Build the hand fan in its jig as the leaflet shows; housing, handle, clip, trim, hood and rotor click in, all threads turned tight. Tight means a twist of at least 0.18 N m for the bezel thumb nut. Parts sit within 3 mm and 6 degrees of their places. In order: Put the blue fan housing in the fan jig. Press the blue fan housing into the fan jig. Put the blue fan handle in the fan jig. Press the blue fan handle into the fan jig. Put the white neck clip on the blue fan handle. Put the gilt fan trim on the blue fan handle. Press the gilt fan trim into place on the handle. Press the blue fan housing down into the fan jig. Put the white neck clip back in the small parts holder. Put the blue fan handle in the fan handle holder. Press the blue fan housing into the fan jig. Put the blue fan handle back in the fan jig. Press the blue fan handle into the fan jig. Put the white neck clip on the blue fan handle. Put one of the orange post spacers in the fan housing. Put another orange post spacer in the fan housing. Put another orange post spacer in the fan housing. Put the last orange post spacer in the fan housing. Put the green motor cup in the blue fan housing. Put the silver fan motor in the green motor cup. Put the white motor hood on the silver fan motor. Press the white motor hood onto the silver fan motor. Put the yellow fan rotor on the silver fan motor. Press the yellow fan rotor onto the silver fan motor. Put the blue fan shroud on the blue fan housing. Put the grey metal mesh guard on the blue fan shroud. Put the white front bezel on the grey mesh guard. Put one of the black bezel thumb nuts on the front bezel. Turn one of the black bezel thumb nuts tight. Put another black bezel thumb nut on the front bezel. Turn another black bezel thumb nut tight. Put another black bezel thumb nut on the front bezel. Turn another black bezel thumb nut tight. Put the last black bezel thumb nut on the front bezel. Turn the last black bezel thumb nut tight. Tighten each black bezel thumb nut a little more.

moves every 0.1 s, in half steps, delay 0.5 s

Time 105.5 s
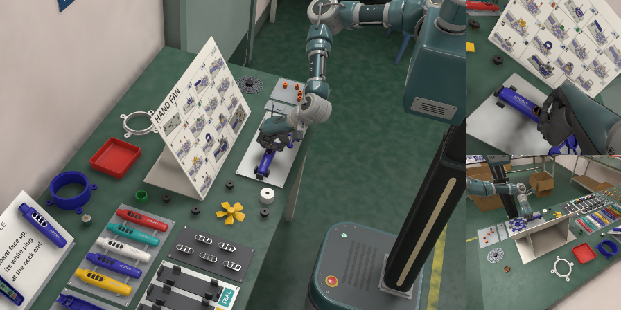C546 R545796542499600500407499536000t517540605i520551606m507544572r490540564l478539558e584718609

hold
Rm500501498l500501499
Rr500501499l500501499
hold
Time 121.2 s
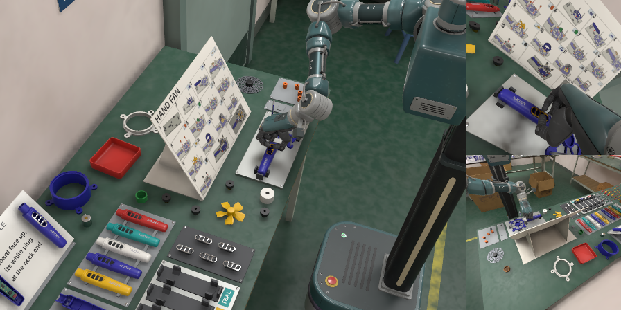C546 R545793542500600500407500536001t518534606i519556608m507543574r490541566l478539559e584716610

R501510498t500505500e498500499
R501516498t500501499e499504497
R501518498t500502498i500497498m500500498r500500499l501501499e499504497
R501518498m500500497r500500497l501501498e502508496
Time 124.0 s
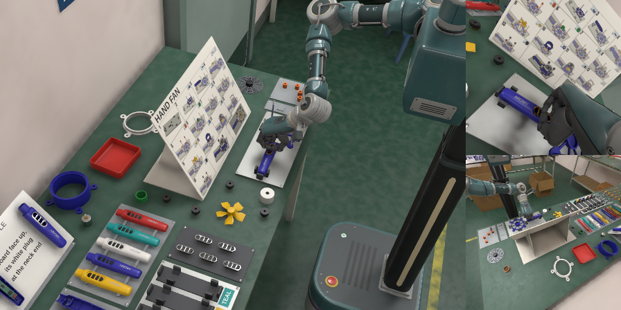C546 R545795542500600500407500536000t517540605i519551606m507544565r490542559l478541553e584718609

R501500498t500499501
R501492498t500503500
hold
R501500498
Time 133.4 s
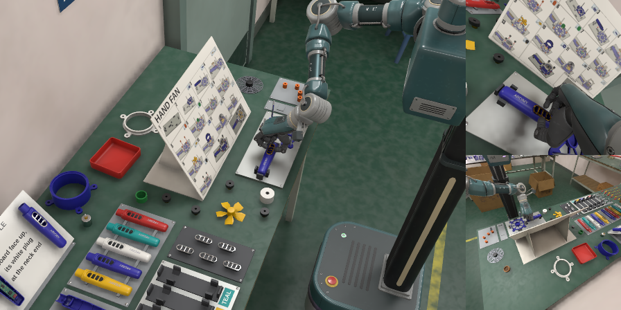C546 R545796542500600500407500536010t517529607i517565608m506543574r490540566l479539560e584717609

hold
R502498496t501503499i501496499m500500497r500500497l501500497
R502496496t500503499m500500497r500500497l501501498
Ri500496499m500500497l501501498
Rt500503499m500500497r500500497l500500498
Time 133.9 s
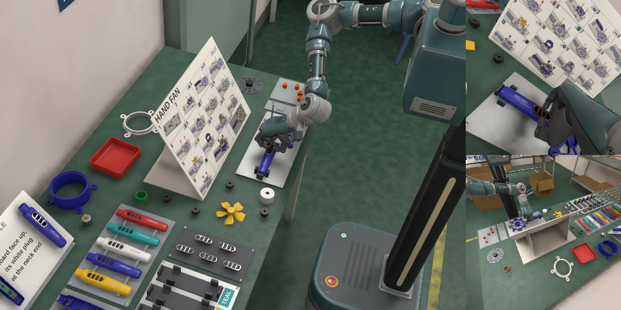C546 R545796542500600500407500536007t517531606i518562608m506543574r490540566l479539560e584717609

Rt500504499i501495498m500500497r500501497l500500498
Rm500500497
Rm500501498l500501498
Rr500501499
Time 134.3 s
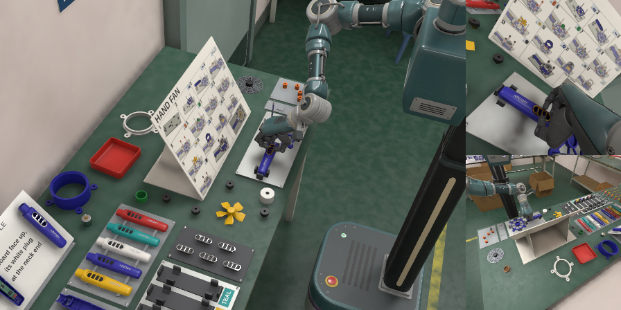C546 R545796542500600500407500536005t518532606i518561608m507543570r490540562l479540556e584717609

hold
hold
Rt500502499i500498499
Rt500500499i500499500
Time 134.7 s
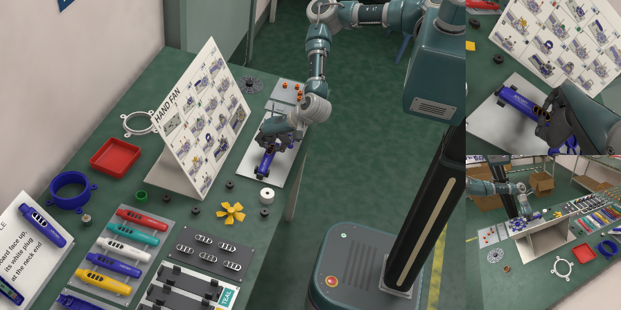C546 R545795542500600500407500536005t518532607i518561608m507543566r490540559l479540553e584717609

Rt500499500i500501500
Rt500498500i500502500
Rt500497501i500503500
Rt500497500i499504500m500499503r500499503l500499502
Rm500500506r500499504l501498503
Ri499501499m500500506l500499505
R501496498m500500505
R501492498m500500504r500500502l500500503
R501488498r500500502
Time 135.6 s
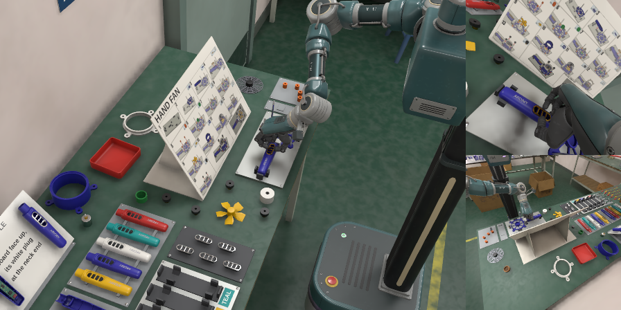C546 R545795542500600500407500536008t518530607i518563608m507544565r490541558l478541552e584717609

R501488498r500500502l501500502
Rr500500502
Rr500500502
hold
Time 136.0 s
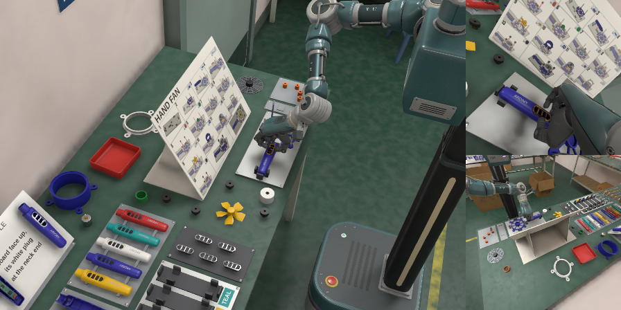C546 R545795542500600500407500536011t518528606i517565608m507544572r490540562l478539557e584717609

hold
hold
hold
Rt500505500i501495500
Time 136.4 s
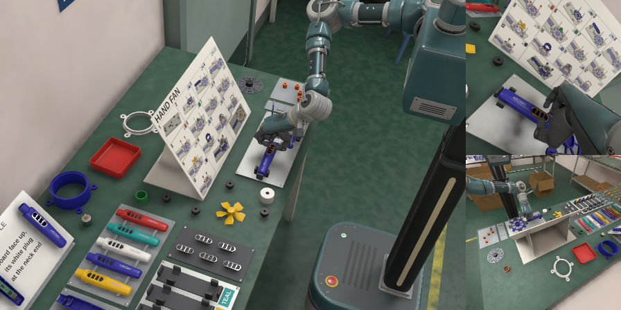C546 R545793542500600500407500536011t518528606i517565608m507544574r490540564l479539559e584716609

hold
Ri501495500
Rt500502500i500495500
Ri500495500
Rt500502500i500495500
Rt500503500i501495500
Rt500503500i501495500
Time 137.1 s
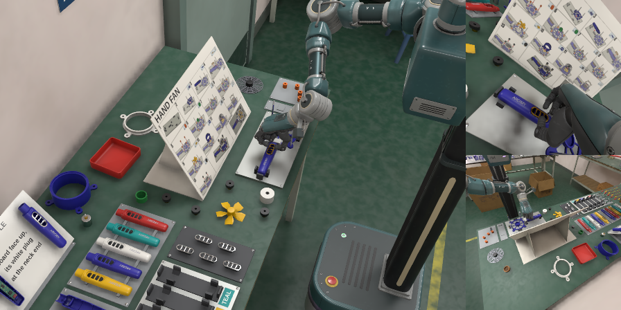C546 R545793542500600500407500536006t518532607i518561608m507544574r490540565l479539559e584716609

Rt500504500
hold
R501502498t500504500
R501510498t500505500
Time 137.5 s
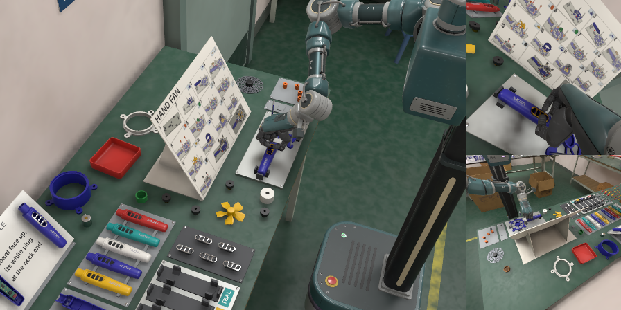C546 R545793542500600500407500536001t518534607i519556608m507544574r490540565l479539559e584716609

R503516499
R503520499t500502498i500497498m500500499l500500499
R501520498m500500497r500500498l500500498
R503526499t501503498i501495498r500500497l500500497e500506496
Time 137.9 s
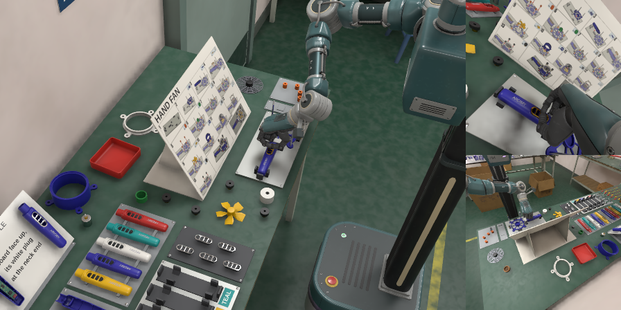C546 R545793542500600500407500536000t518538607i520551608m507544574r490540565l479539559e584716609

R503530497m500500497
R505534498m500500497r500500497l501500498
R505536498m500500497r500500497l501501498
R505536498
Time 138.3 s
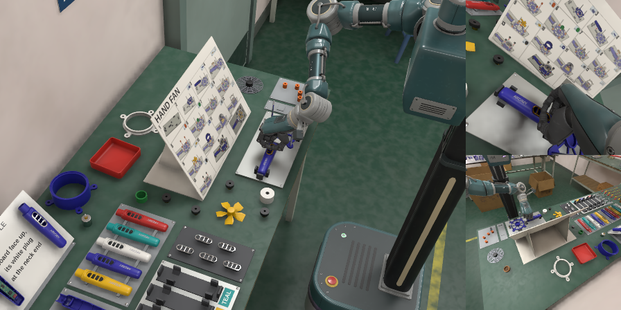C546 R545795542500600500407500536000t517541607i519552608m507544574r490540565l479539559e584718609

Rm500500497r500501497l500500498
hold
Rm500500497l500501498
hold
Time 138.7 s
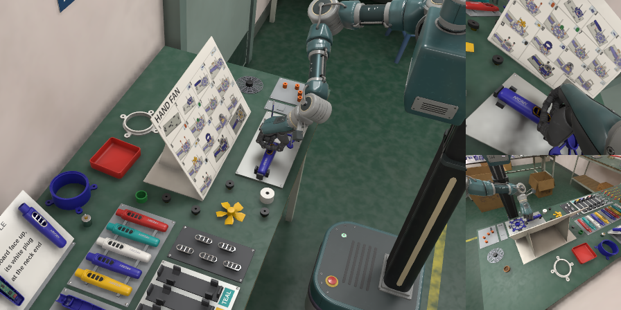C546 R544796542498600499407499536000t517540604i520550605m507544570r490540562l479539556e584717609

Rr499501499l500501499
R505530498
R507518499
R507512499
R505506498
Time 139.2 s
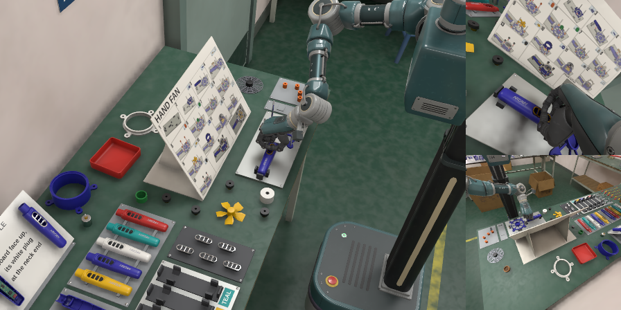C546 R544796542498600499407498536000t517540604i520550605m507544565r491541558l479541553e584718609

R506506496
R506506496
hold
hold
Rt501502499i500498499
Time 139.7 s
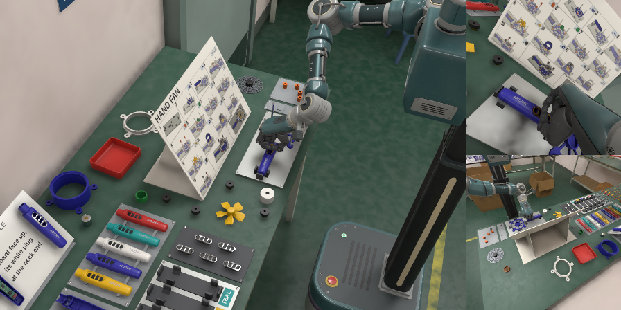C546 R544796542499600499407499536000t517540605i520550606m507544565r490542558l479541552e584717609

Rt500497500i499505501m500500504r500500502l501499502
Rt500491501i498512501m500500506r500499506l500499503
Rt500489501i498514501m500500506r500498507l501498506
Rt500488502i497514502m499500506r500500504l500499505
Rt501490502i498511502r500500502
Rt500493502i499504501r500500502
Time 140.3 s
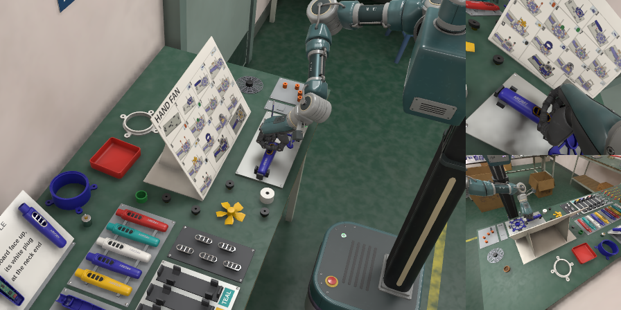C546 R545795542500600500407500536000t517540606i520551607m507544565r490542558l479541553e584717609

Rt500499500i500499500m500500501
R501496498t500503500
R501492498i500498500
R499494497
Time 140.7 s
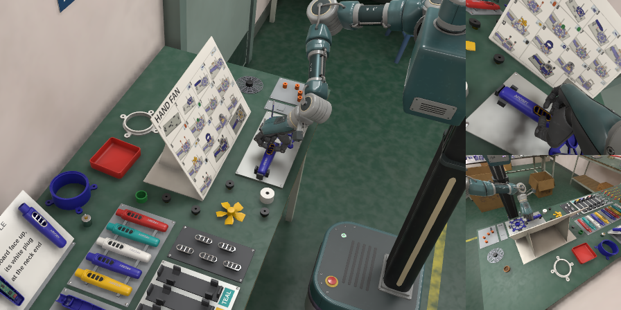C546 R545796542500600500407500536011t517529606i517566607m506544573r490540564l479539559e584718609

R500500496i500499500
R502504496
hold
hold
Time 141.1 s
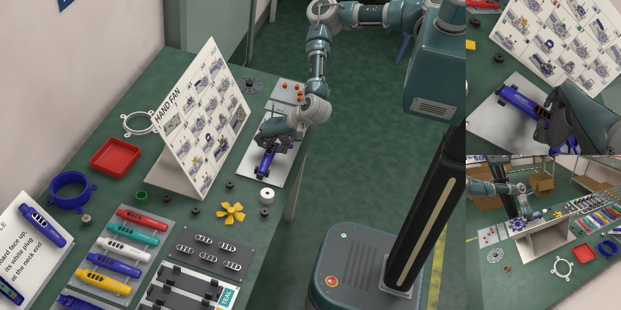C546 R545796542500600500407500536013t518527607i517567608m506544574r490540566l478539559e584718609

hold
Rt500504500i501495500
hold
Ri501495500
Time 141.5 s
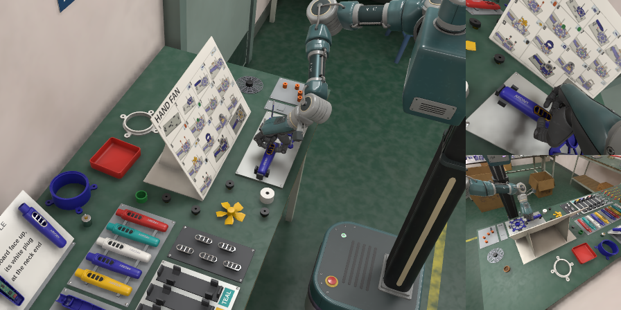C546 R545796542500600500407500536012t518529607i517566608m506543574r490540566l478539559e584718609

Rt500499499i500499499
R501502498t500500498i500497498m500500499r500500499
Rt500502498i500496498m500500497r500500497l501500497
R501500498i500496499
R503496499t500503499m500500497r500500497
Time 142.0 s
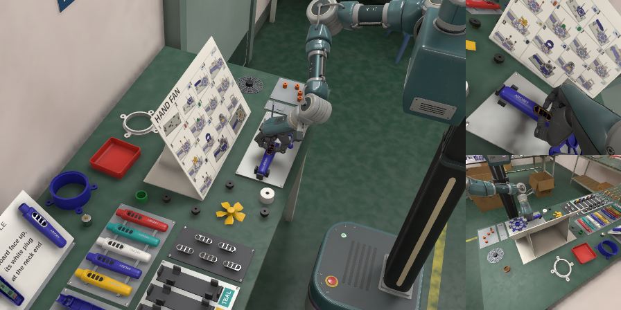C546 R545796542500600500407500536007t518531607i518563609m506543574r490540566l478539559e584718609

R503496497t500503499i500496499m500500497r500500497l500500498
Ri501496498m500500497l500500498
R502498496t500503499i501495498m500500497r500500497l500500498
Rm500500497l500501498
Rm500500497r500501498
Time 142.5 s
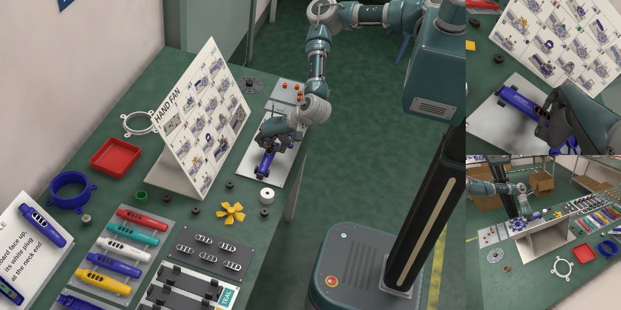C546 R545796542500600500407500536006t518531606i518561607m506544572r490540564l479539557e584718609

Rl500501498
Rm500501498r500501499
hold
Rr500501499l500501500
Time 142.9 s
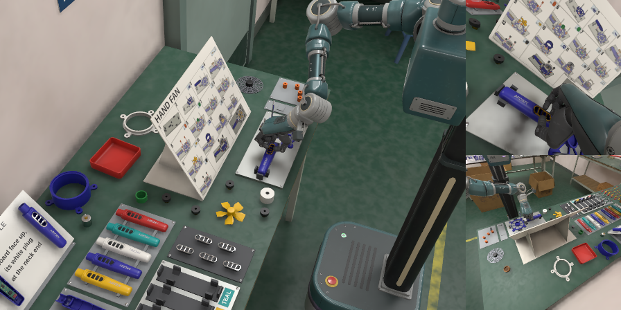C546 R545795542500600500407500536005t518532606i518561608m506544568r490540561l479539555e584718609

Rt500501499i500497499
Rt500499500i500499500m500499501r500500501l500499500
Ri500501500r500499501l500499500
Rt500498500i500502500
Rt500497500i500503499
